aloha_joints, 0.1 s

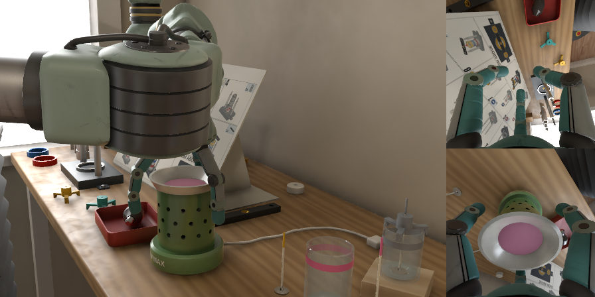R joints 86 25 -81 102 -134 121 101, 479 -79 97, 0 0 -100, -42 91 0, 128, tips 0 -72 147, 62 36 147, -62 36 147. L joints 122 38 -115 103 -97 97 -125, 482 204 200, 0 0 -100, -89 -45 0, 49, tips 0 33 146, 28 -16 146, -28 -16 146. Torso joints 276. Base. Camera 302 -778 368, 31 92 -25, 95 -32 1
[2.128, 0.672, -2.005, 1.803, -1.685, 1.692, -2.187, 0.35, 0.000, 0.033, 0.146, 0.028, -0.016, 0.146, -0.028, -0.016, 0.146, 1.495, 0.428, -1.412, 1.784, -2.341, 2.114, 1.761, 0.90, 0.000, -0.072, 0.147, 0.062, 0.036, 0.147, -0.062, 0.036, 0.147, 0.276, 0.000, 0.000, 0.000]

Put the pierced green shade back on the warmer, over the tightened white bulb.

[2.128, 0.672, -2.005, 1.803, -1.686, 1.692, -2.187, 0.35, 0.000, 0.033, 0.146, 0.028, -0.016, 0.146, -0.028, -0.016, 0.146, 1.524, 0.425, -1.405, 1.780, -2.323, 2.134, 1.752, 0.90, 0.000, -0.072, 0.147, 0.062, 0.036, 0.147, -0.062, 0.036, 0.147, 0.276, 0.000, 0.000, 0.000]
